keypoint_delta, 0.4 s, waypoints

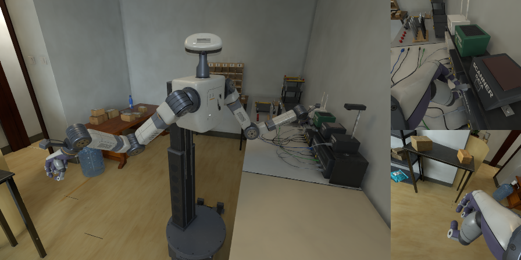R -560 477 637, -16 94 -29, -88 0 47, 11, tips 17 28 106, 17 66 108, 7 43 74, -10 40 66, -21 39 59. L 807 518 1242, 59 79 -15, -24 0 -97, 3, tips 16 -35 124, 17 -60 125, 7 -45 63, -10 -43 56, -22 -42 51. Base. Camera 719, 0 39 92, 100 1 0

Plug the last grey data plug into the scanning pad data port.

R500500500504500498496500503t500500500i500500500m500500500r500500500l500500500 L517502495501500504499500496t504472488i504526488m500500500r500500500l500500500 B500500500
